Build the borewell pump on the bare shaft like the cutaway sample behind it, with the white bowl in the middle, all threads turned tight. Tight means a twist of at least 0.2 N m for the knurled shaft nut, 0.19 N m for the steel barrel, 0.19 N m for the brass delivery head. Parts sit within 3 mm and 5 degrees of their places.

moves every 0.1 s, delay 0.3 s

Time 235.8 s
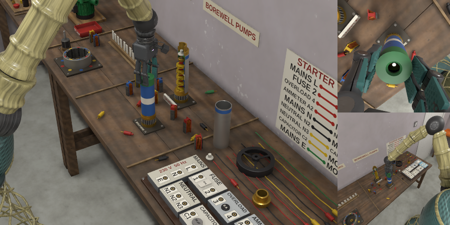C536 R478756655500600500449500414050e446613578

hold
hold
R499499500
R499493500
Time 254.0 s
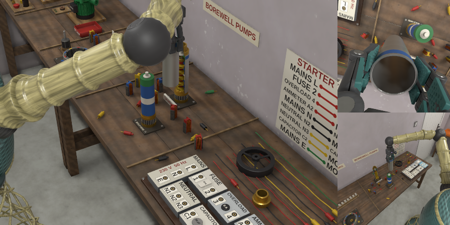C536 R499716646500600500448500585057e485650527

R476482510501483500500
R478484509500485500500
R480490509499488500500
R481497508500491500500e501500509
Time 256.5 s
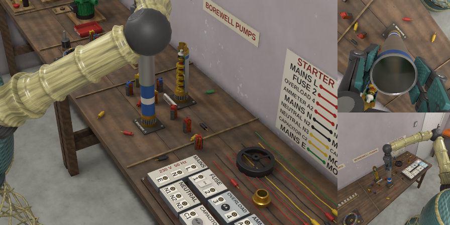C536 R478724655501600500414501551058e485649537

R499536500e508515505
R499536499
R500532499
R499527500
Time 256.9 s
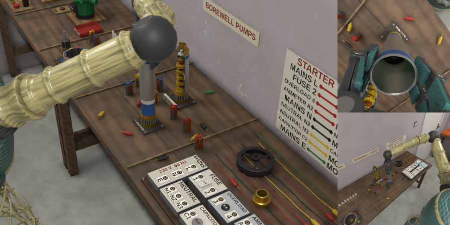C536 R478741655501600500414501551058e489655539

R498520500
R498512500
R499504500
hold
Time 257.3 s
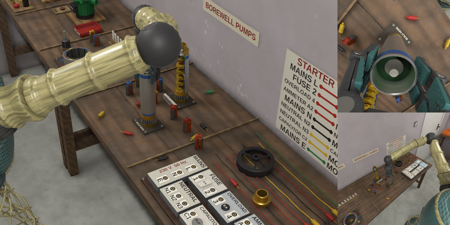C536 R478755655501600500414501551058e491660542

hold
R499500500500521500500e499498500
R499500500501543500500
R499500500501551501500
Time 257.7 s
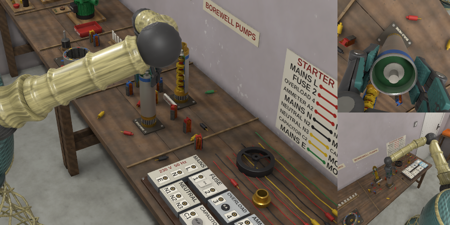C536 R478757655501600500414501551058e492661543

R499499500501551501500e494488503
R499499500501551501500
R499499500501551501500e492486505
R499499501501551500500
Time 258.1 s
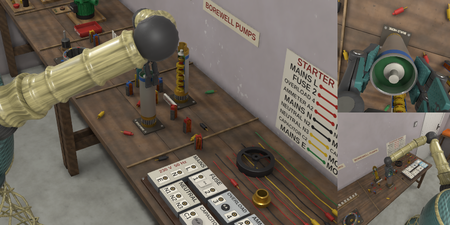C536 R478758655501600500459501591058e490657544

R499499501500551500500e490483506
R499499501500551500500
R499499501500551500500e488481508
R499499501500551499500
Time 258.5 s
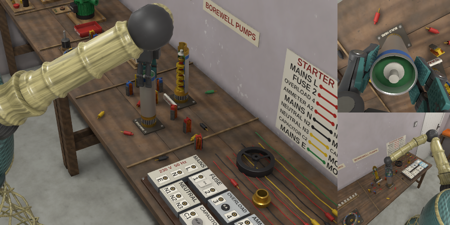C536 R478758655500600500526500597058e486651546

R499499501500551499500e485479512
R499499501500551499500
R500499501500551499500e481477515
R500499502499551499500
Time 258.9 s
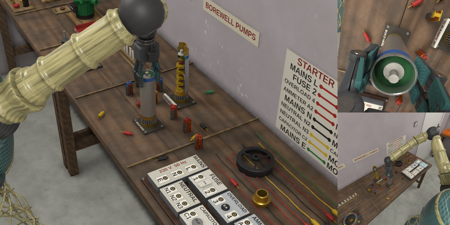C536 R478758655499600500590500543057e481643550

R500499502499550499500e477477519
R500499502499551499500
R500499501500551499500e473475522
R500499501499551499500
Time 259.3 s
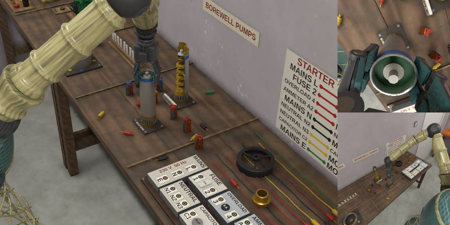C536 R478758655499600500594501467058e473633556

R500499501499551499500e469477527
R500499501499551499500e469480527
R500499501498551499500
R500499501498551499500e465482533
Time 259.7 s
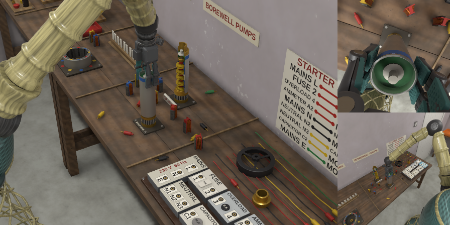C536 R478758655499600501544501410057e463623565

R500499501498551499500
R500499501498551499500e466488533
R500500500498550500500
R500500500498551500500
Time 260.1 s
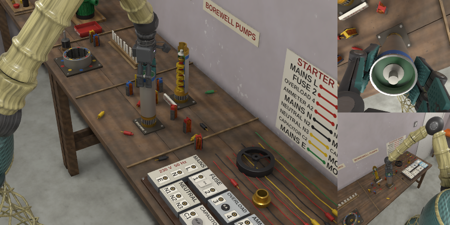C536 R478758655499600501468501405057e449615576

R500500500498551500500e467495533
R500500500498550500500
R499500500499550500500
R499500500499551500500e469502530
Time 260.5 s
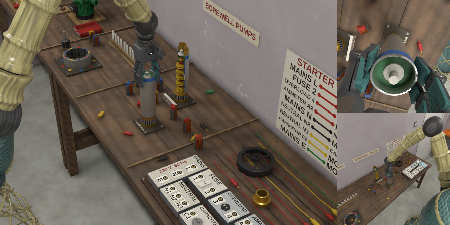C536 R478757655500600501411500455057e435610589

R499500500499551500500
R499500500499551499500
R499500500499547499500e470507531
R499500500499529499500
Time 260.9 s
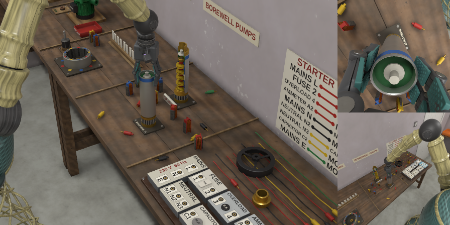C536 R478757655499600500405499530057e421609602

hold
hold
R499502500499499499512
hold
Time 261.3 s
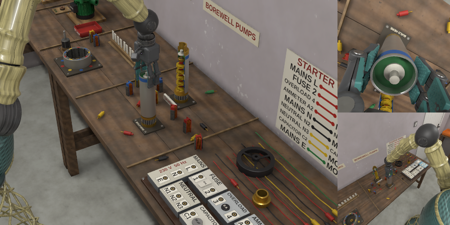C536 R479757655499600501435499576057e411611612

hold
hold
R500499500499496500500
R500499500500478500500
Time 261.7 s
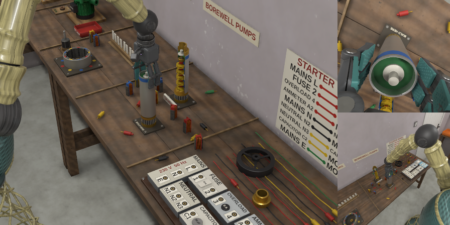C536 R478758655500600501434499575070e410611613

R500500500500459500500
R500500499500450501500e532495469
R500500500500448501500
R500499500501449500500e533498468
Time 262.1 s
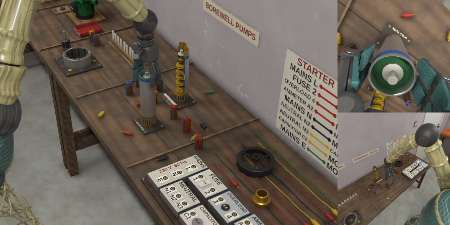C536 R478758655500600500419500559069e412611611

R500499500501449500500
R500500500500449500500e533503470
R500500500500449501500
R500500500500449501500
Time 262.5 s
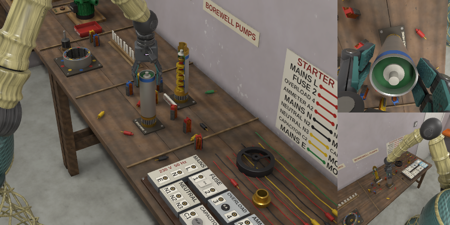C536 R478758655500600500401500484069e426609598

R500500500500449500500e533510471
R499499501500449500500
R500499500500449501500
R500500500500448501500e534517471
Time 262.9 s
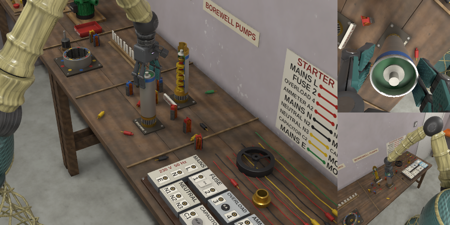C536 R478758655500600500441500419069e440611585

R500500500501449500500
R500500500501449500500e532521473
R499500500500449500500
R500500500500449500500e529524477
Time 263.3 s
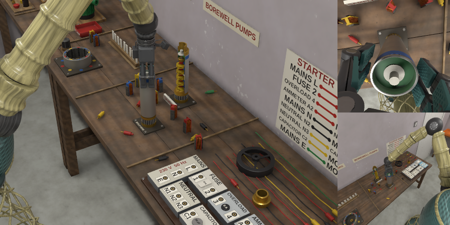C536 R478758655500600500516500401069e454617573

R499500500500449501500
R499500500500449501500e525525480
R500500501500448500500
R500500501500448500500e521525484
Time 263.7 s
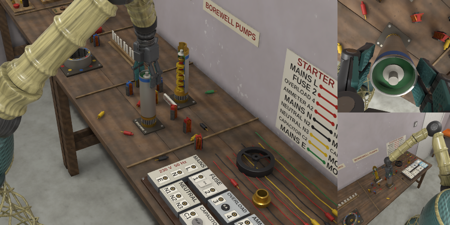C536 R478758655500600500581500441069e467627561

R499500500500449500500
R500500500500449500500e518523486
R500500500500448500500
R499501500500448501500e515522489
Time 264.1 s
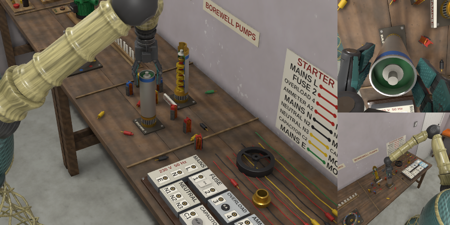C536 R478758655500600500600500506069e477637554

R499500500500449501500
R500500500500449500500e512520491
R500499501501449500500
R499500501500449500500e510517493
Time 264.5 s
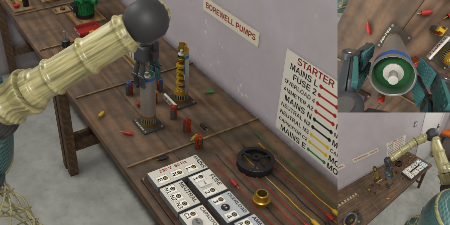C536 R478758655500600500558500581069e484647548

R499500500500448500500
R499500500500449500500e509517494
R500500500500448501500
R500500500500448501500
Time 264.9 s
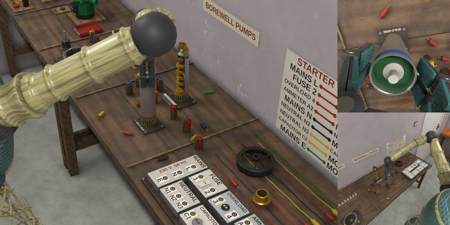C536 R478758655500600500485500599069e489655545

R500500501500448500500e507515496
R499500500500449500500
R499500500500452500500
R500499500500470500500e503508497
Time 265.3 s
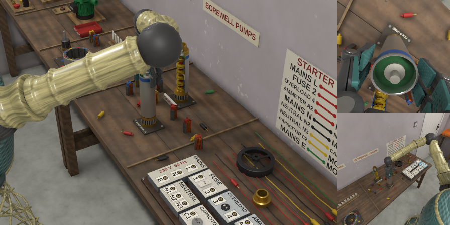C536 R479758655500600500419500559069e492661543

hold
R499500501500499500500
hold
hold
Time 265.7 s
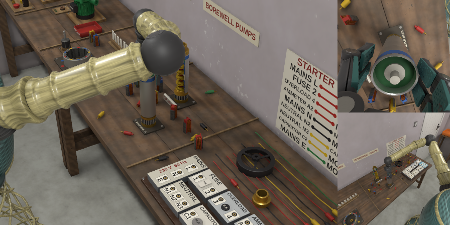C536 R478758655500600500400500508069e494666541

hold
R500500500500500500460
R500500500500500500460
R499500500500500500460
R500500500500500500460
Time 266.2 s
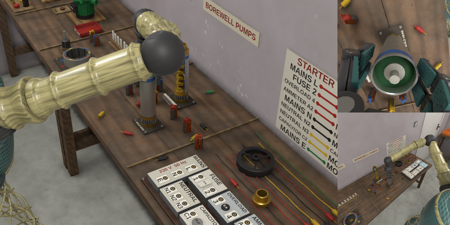C536 R478758655500600500400500507070e494667541

R500500500500500500490
R500500500500500500490
R500500500500512500490
R500500500500532500500
R500500500500546500500e496489502
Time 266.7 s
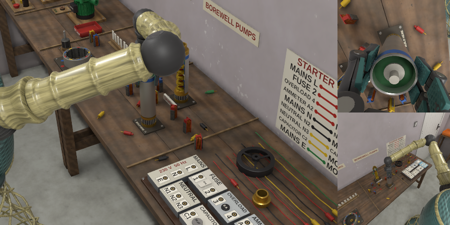C536 R478758655500600500400500507057e494667541

R500500500500551500500
R500500500500551500500e494487503
R500500500500551500500
R500500500500551500500e493486505
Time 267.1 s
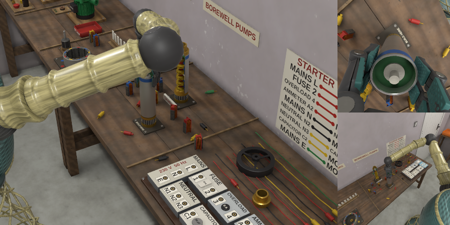C536 R478758655500600500412500547057e493664542

R499500500500551499500e493486506
R499500501499551499500
R499500501499553500500e490483508
R499500501499554500500
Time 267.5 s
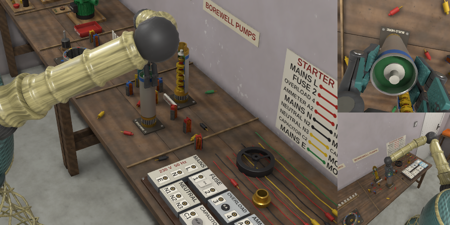C536 R478758655500600500470500595057e490657544

R499500501499554500500e488480510
R499500501499554500500
R500500501499554500500e486479513
R500500501499553500500
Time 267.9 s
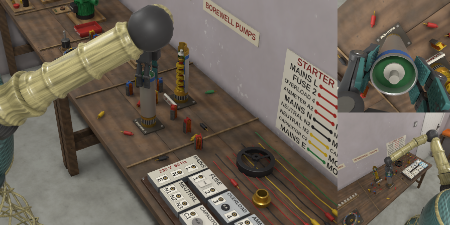C536 R478758655500600501538499592057e486650546

R500500501499553500500e483478515
R500500502499554500500
R500500502500554500500e479476518
R500501501500554500500
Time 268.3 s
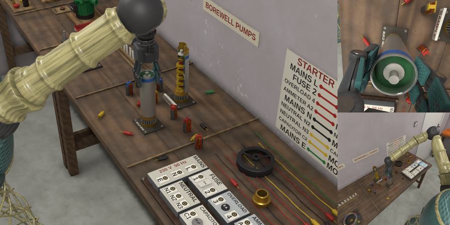C536 R478758655500600501597500526057e480640551

R500501501500554500500e475476521
R500501501499553499500
R500501501499553499500e470477526
R500501501499554499500
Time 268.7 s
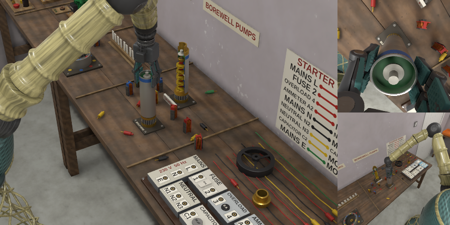C536 R478758655500600500584501447057e470630559

R500501501499554499500e466479531
R500501501498554499500
R500501501498553499500e465483534
R500501501498554500500
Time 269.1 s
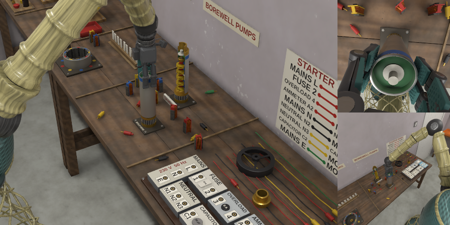C536 R478758655499600501519501402057e458620568

R500501500498554500500
R500501500498554500500e464491535
R500501500498553500500
R500501500498553500500e466497533
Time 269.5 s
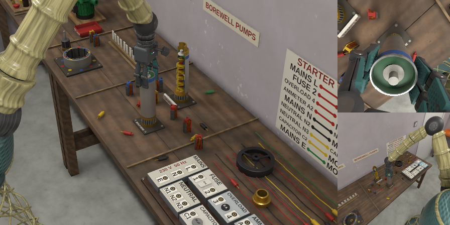C536 R478758655500600501450501413057e444612581

R499501500499554500500
R499501500499554500500
R499501500499554500500e467503534
R499501500499548500500
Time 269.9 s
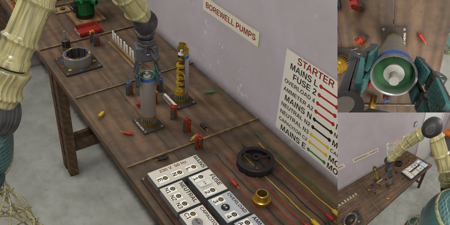C536 R478758655500600501401500488057e429609595

R499501500499528500500
R499501500499509500500
hold
hold
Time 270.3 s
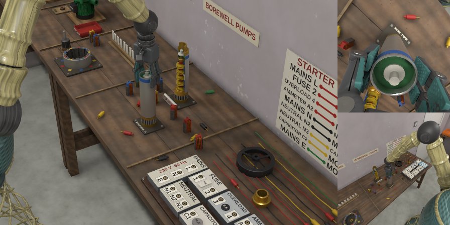C536 R479758655500600501417499556057e415610608

R499501500499499500513
hold
hold
hold
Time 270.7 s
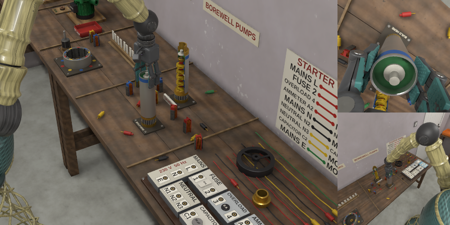C536 R479758655500600501427499569057e414610610

R500500500500494500500
R500500500500475500500
R500500500500456500500e527496473
R500499499500448500500
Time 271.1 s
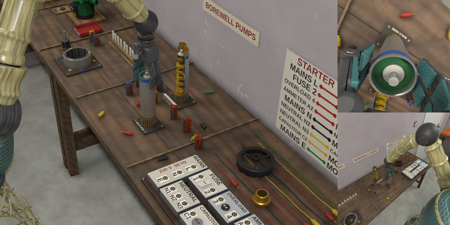C536 R478758655500600500427500568070e414611610

R500499499501446500500
R499499501501446501500e535501468
R499500501500447501500e537504468
R501500500500447500500
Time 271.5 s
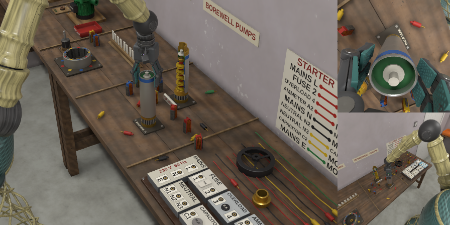C536 R478758655500600500404500529070e423610601

R501500500500447500500e534509469
R499499500500447501500
R499500500500447501500
R500500500501447500500e535516470
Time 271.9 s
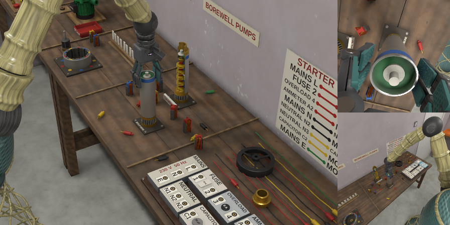C536 R479758655500600500419500441070e437611588

R500500501501447500500
R500500500500447501500
R499500500500447501500e532524474
R499500501500447500500e531525473
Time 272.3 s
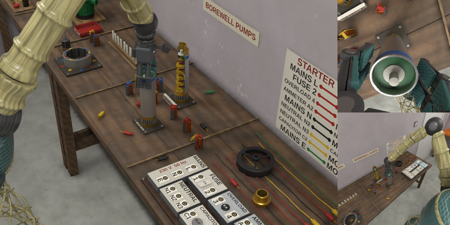C536 R478758655500600500488500401070e453617574

R500500500500447500500
R500500500500446500500
R499500500500446500500e525526480
R499500500500447501500
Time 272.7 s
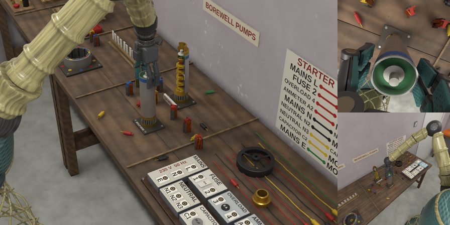C536 R478758655500600500564500423070e466626562

R500500500500447501500
R500500500500447500500e518523486
R499500501500446500500
R499500500500446500500e516523488
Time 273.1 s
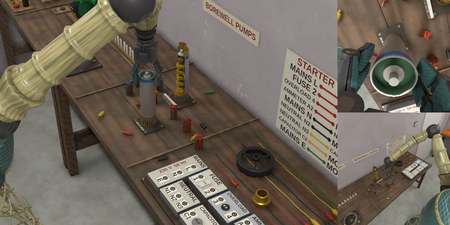C536 R478758655500600500599500484070e477637554

R500500500500446500500
R500500500500447501500
R499500500500447501500e512520491
R499500501501447500500
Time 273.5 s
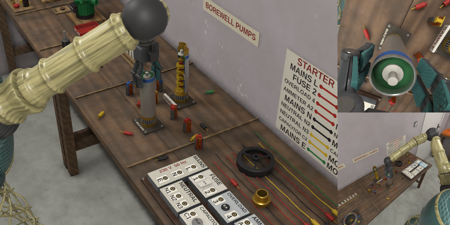C536 R478758655500600500573500569070e484647548

R500500500501446500500e510519493
R500500500500447500500
R499500500500453500500e507515496
R499500500500471500500
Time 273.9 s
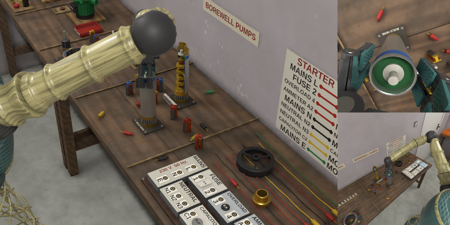C536 R478758655500600500510500599070e489655545

R499500500500490500500
hold
hold
R500500501500500500460
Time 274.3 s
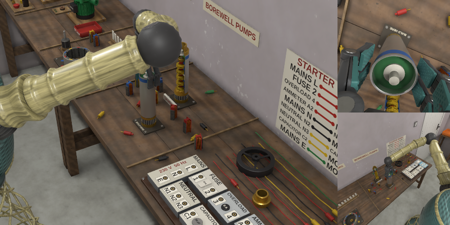C536 R478758655500600500439500580070e492661543

R500500500500500500460
R500500500500500500460
R499499500500500500490
R499499500500504500490
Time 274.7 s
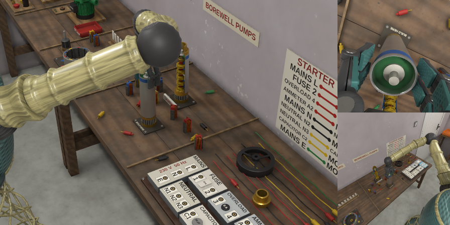C536 R478758655500600500438500579066e492661543

R499500500500522500490
R499500500500541500500e495490503
R499500500500550500500
R499500500500552500500
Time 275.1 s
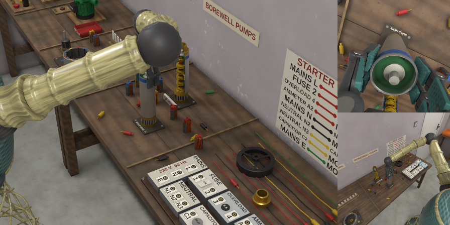C536 R478758655500600500440500580057e492661543

R499500501500552500500e491484506
R499500501500552500500
R499500501500552500500e490483508
R499500501500551500500
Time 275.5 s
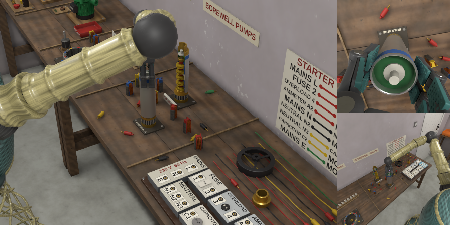C536 R479758655500600500505500600057e489655545

R499500501499551500500e487480511
R499500501499552500500
R499500502500552500500e485479513
R500500502500552500500
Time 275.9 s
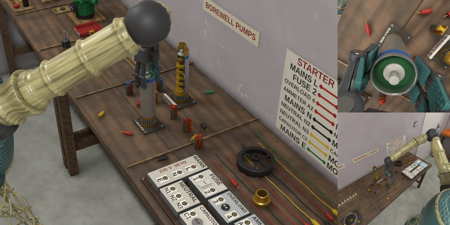C536 R478758655500600500568500574057e484647548

R500500502500551500500e482478516
R500500502499551499500e480477517
R500500502499552499500
R500500501500552499500e474475521
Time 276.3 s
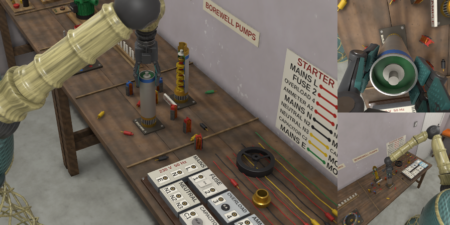C536 R478758655499600500600501494057e477638553

R500500501499552499500
R500500501499551499500e470476526
R500500501499552499500
R500500501498551499500e467479530
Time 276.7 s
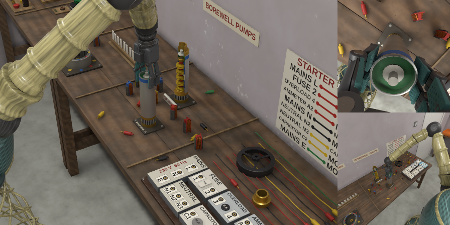C536 R478759655499600500574501432057e468628560

R500500501498551499500
R500500501498551499500e466483532
R500500501498552500500
R500500500498552500500
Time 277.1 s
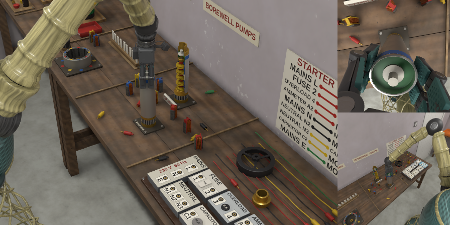C536 R478759655499600502494502400057e456618571

R500500500498551500500e467491533
R500500500498549500500
R500500500499540501500
R500500500499530501500e482499518
